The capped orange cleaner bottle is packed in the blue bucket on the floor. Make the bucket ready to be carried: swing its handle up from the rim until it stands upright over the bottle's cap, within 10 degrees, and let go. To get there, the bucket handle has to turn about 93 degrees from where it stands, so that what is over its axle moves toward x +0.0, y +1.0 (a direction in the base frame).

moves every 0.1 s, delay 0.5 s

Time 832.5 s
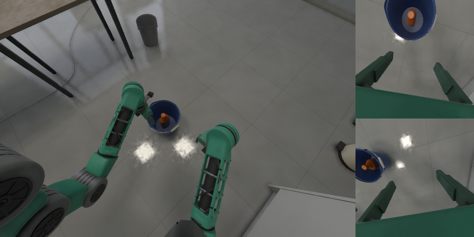C569 R536664271500600500570500428104e512619182 L455676319500600500569500428104e420630233

hold
B504501494
B515502480
B530503462
B543503447
B550504438
B551504436
B544503444
B532502459
B518502477
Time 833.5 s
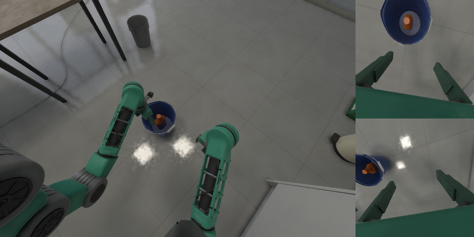C569 R535664271500600500570500428104e512619181 L455676318500600500569500428104e419630231

hold
hold
hold
hold
hold
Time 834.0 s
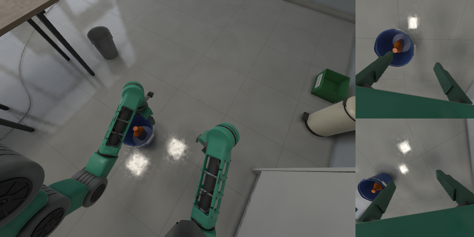C569 R536664272500600500570500428104e511619181 L456676319500600500570500428104e418630231

hold
hold
hold
hold
hold
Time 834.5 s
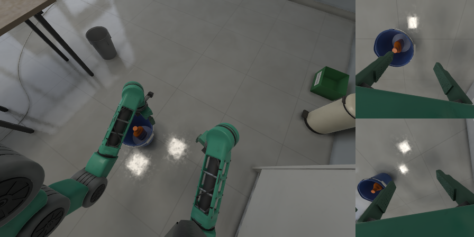C569 R536664271500600500570500428104e512619182 L455676318500600500569500428104e420630233

L501502500500500500460
L500511495502499503460
L500523489504498507460
L499538482507496511500
L500548478509495513500
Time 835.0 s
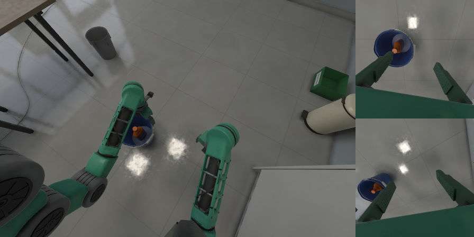C569 R536664271500600500570500428104e512619182 L455676318500600500569500428104e420630233

L498555476511494515460
L497557477512494515500
L496558479513495515500
L495558480513495514500
L493559482513495514500
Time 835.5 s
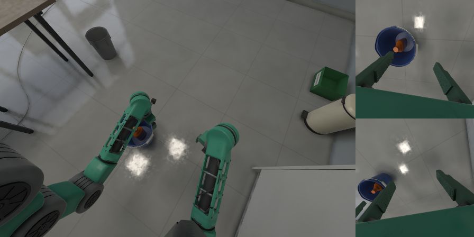C569 R536664271500600500570500428104e512619182 L455687314489599506572512431099e417630229

L491559483513495514500
L488558487513495514500
L487555489513495513500
L488544494510496510500
L490533496507498507500
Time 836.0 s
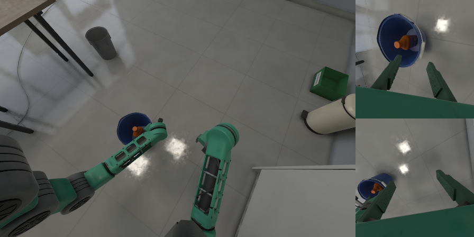C569 R536664271500600500570500428104e512619182 L454715303463590523570544444062e409631228

L493518499504499504500
hold
hold
hold
hold
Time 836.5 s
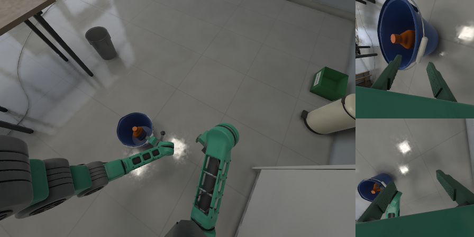C569 R536664271500600500570500428104e512619182 L448741298442573536561569461062e419635239

L497506506
L492513512
L488518517500499500500
L487519519
L487518516500500499500
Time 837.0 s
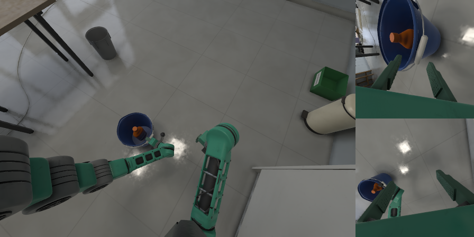C569 R536664271500600500570500428104e512619182 L447744298440570538560571463062e423635242

L488515510
L490508505
L493500503
L496491502
L499484501
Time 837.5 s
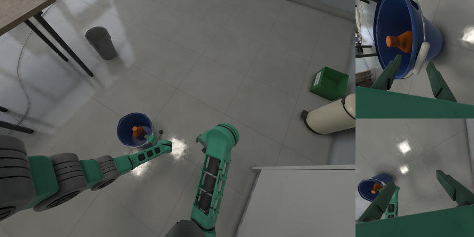C569 R536664271500600500570500428104e512619182 L443750303439571537560571463062e428636245

L500479501
L499476501500500500460
L497474502500500501460
L496474503500500501460
L494475504
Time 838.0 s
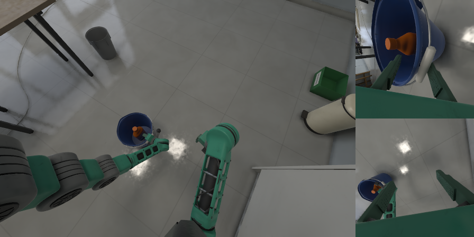C569 R536664271500600500570500428104e512619182 L438752307440571537561570463062e428636245

L492477505500500500500
L489480507499500499460
L485482509499500497465
L482482511498499495500
L480482512496500494500
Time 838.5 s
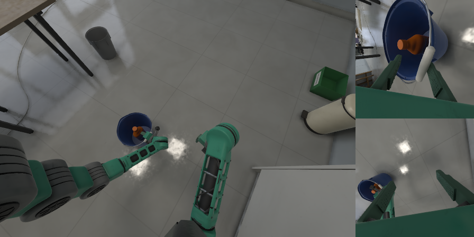C569 R536664271500600500570500428104e512619182 L437740307440571537561570462062e419635238

L478483514494500492500
L476484515494500490500
L473486517494500488500
L472488518493500488500
L473492517493500489500
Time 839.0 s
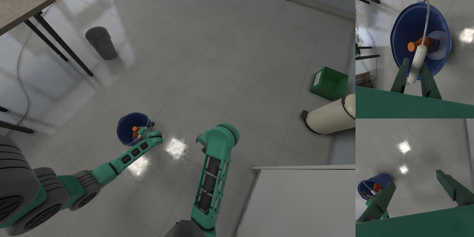C569 R536664271500600500570500428104e512619182 L431730311444575534565566461022e413633231

L476495515493500490500
L482497511495500492500
L486498509496500494500
L491499506498500497500
L495498503
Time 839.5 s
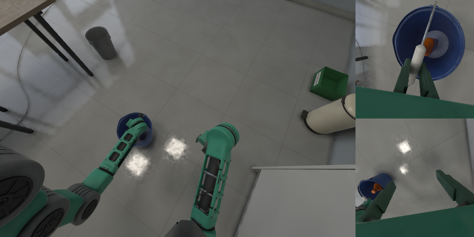C569 R536664271500600500570500428104e512619182 L419723318460588525575547454020e415631220

L498498501500500500500
hold
hold
hold
L500499500500500500517
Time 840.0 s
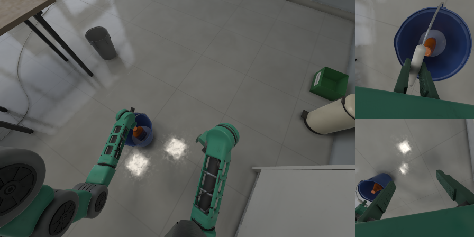C569 R536664271500600500570500428104e512619182 L412722323471594518580534451020e422631223

L500499500
hold
hold
hold
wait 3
L501496499500500500525
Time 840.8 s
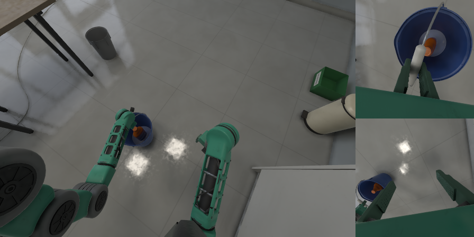C569 R536664271500600500570500428104e512619182 L411722323471594518580534451020e422631223

L504488498
L507477496
L509468494
L510458494
L510452494
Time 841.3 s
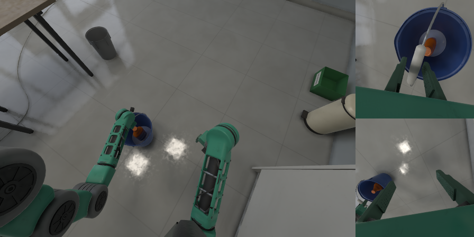C569 R536664271500600500570500428104e512619182 L411722323471594518580534451037e422631223

L508453495
L506461496
L503475498
hold
hold
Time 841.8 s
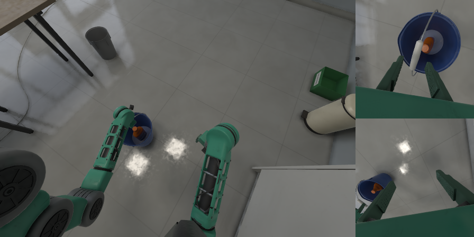C569 R536664271500600500570500428104e512619182 L415707321471594518580534451057e421629218

hold
hold
hold
hold
hold
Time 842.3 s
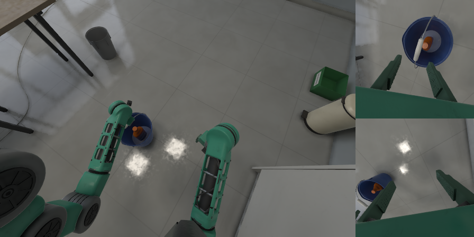C569 R536664271500600500570500428104e512619182 L417693320471594518580534451062e419627215

hold
hold
hold
hold
L500499500
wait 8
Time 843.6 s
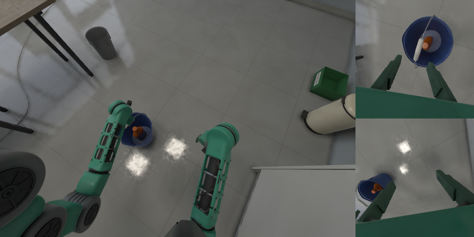C569 R536664271500600500570500428104e512619182 L417693320471594518580534451062e419627215

hold
hold
hold
hold
hold
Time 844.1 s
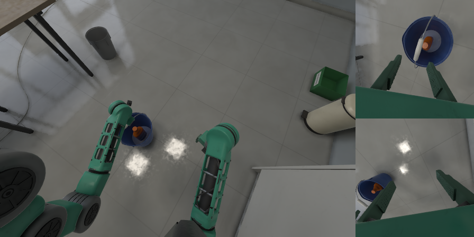C569 R536664271500600500570500428104e512619182 L417693320471594518580534451062e419627215

done
